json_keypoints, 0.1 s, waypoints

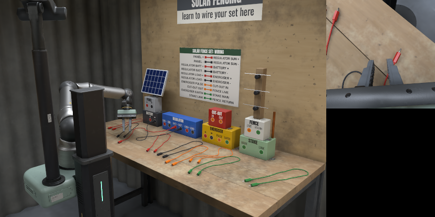R 219 -431 74, -37 33 -87, 67 75 0, 25. Base. Camera -1193 587 630, 71 -66 -24, -68 -73 -1
{"arm": {"points": [263.1, -469.8, 178.5, 203.8, -447.3, 74.2, 233.5, -414.1, 74.0]}, "base": [0.0, 0.0, 0.000]}

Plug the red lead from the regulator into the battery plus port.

{"arm": {"points": [253.2, -450.5, 159.5, 211.8, -401.7, 55.6, 253.5, -386.3, 55.7]}, "base": [0.5, 0.1, 0.000]}
